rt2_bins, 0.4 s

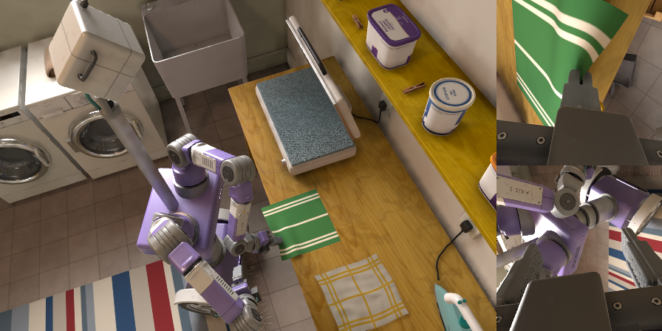R 346 -349 312, -21 65 -73, 37 -64 -68, 94. L 417 -86 13, 68 35 -65, -58 -29 -76, 2. Camera 555 -666 1529, -17 52 -84, 98 12 -13

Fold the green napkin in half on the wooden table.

0 128 128 128 128 128 128 0 124 126 135 101 179 124 254
